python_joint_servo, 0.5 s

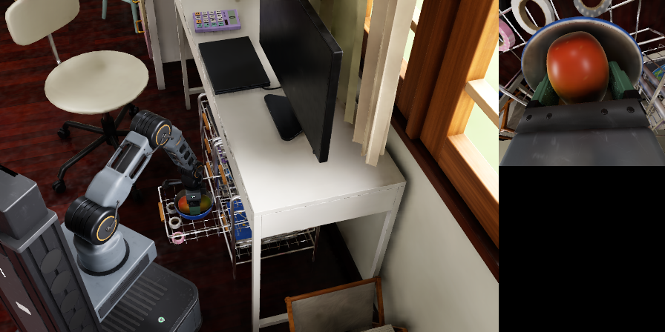R joints 2 59 99 -1 22 51, 501 -18 337, -1 0 -100, 80 61 -1, 78. Torso joints 133. Camera -553 -879 1911, 60 35 -71, 50 -86 0
arm.servo_j([0.039, 1.035, 1.733, -0.011, 0.384, 0.891])
arm.gripper.move(0.078)
torso.move(0.133)

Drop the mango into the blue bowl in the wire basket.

arm.servo_j([0.039, 1.004, 1.750, -0.010, 0.399, 0.889])
arm.gripper.move(0.088)
